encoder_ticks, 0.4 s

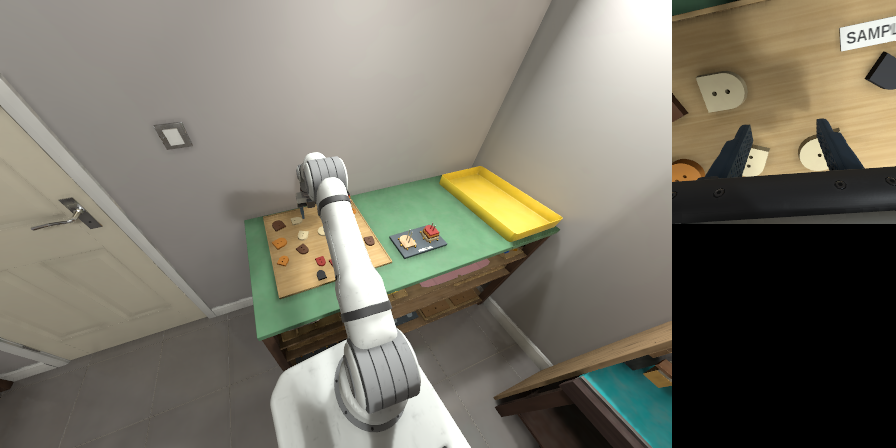R joints 9 62 63 0 56 2, 747 -103 869, 0 0 -100, -18 -98 0, 64. Torso joints 544. Base. Head -25 45. Camera -2 116 1578, 64 -30 -71, -42 -91 0
2145,2749,2764,2046,2681,2073,64,544,0,0,2048,1765,2560

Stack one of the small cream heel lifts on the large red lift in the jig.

2090,2824,2631,2049,2735,2069,64,544,0,0,2048,1764,2560
